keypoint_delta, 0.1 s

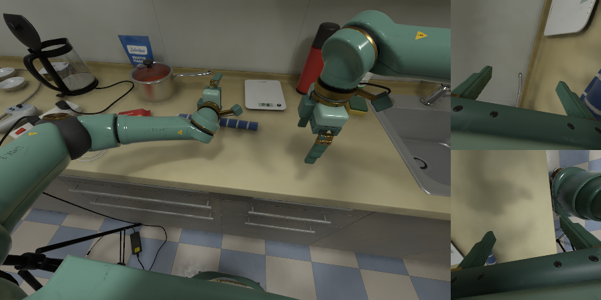R 200 323 287, 0 100 -1, -13 -1 -99, 110. L -22 359 538, 19 14 97, -2 99 -14, 110. Camera 474, 0 79 62, 100 0 0

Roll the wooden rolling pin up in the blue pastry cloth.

R500500500 L500520504503500498504501499
